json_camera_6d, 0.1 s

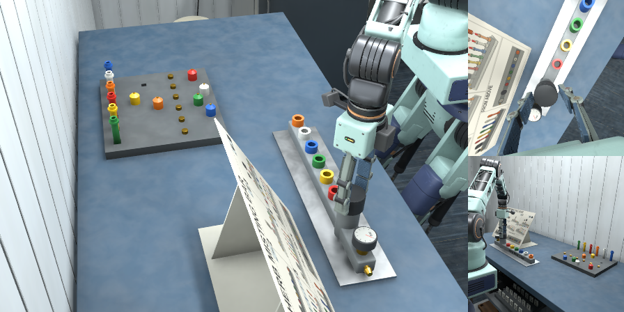R 219 69 1067, 0 78 62, 61 -49 62, 62. Base. Camera 834, -1 -78 -62
{"arm": {"position": [0.219, 0.069, 1.067], "rotation": [-0.790, -0.380, 0.481, 0.613, -0.493, 0.617], "gripper": 0.062}, "base": [0.000, 0.000, 0.000]}

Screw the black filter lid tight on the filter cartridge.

{"arm": {"position": [0.219, 0.069, 1.067], "rotation": [-0.988, -0.093, 0.122, 0.153, -0.614, 0.774], "gripper": 0.062}, "base": [0.000, 0.000, 0.000]}
